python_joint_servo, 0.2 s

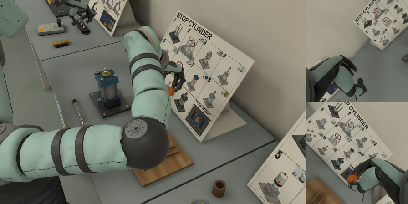R joints 109 65 -68 109 102 -101 101, 584 -134 176, 0 0 -100, 100 0 0, 17, tips 13 22 104, 20 51 105, 5 52 105. L joints 100 112 -59 128 117 -87 74, 469 334 217, 0 0 -100, -100 -5 0, 13, tips 14 -21 91, 14 -57 91, 5 -36 62. Torso joints 126. Camera 221 -711 687, 36 68 -64, 88 -47 0
right.servo_j([1.899, 1.128, -1.188, 1.898, 1.785, -1.755, 1.763])
right.gripper.move(0.017)
right.move_thumb(0.013, 0.022, 0.104)
right.move_index(0.020, 0.051, 0.105)
right.move_middle(0.005, 0.052, 0.105)
left.servo_j([1.750, 1.956, -1.024, 2.231, 2.043, -1.511, 1.294])
left.gripper.move(0.013)
left.move_thumb(0.014, -0.021, 0.091)
left.move_index(0.014, -0.057, 0.091)
left.move_middle(0.005, -0.036, 0.062)
torso.move(0.126)

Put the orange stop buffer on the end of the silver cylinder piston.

right.servo_j([1.967, 1.063, -1.221, 1.930, 1.830, -1.810, 1.890])
right.gripper.move(0.003)
right.move_thumb(0.014, 0.031, 0.102)
right.move_index(0.019, 0.047, 0.104)
right.move_middle(0.005, 0.049, 0.104)
left.servo_j([1.750, 1.957, -1.024, 2.231, 2.043, -1.510, 1.293])
left.move_index(0.015, -0.057, 0.091)
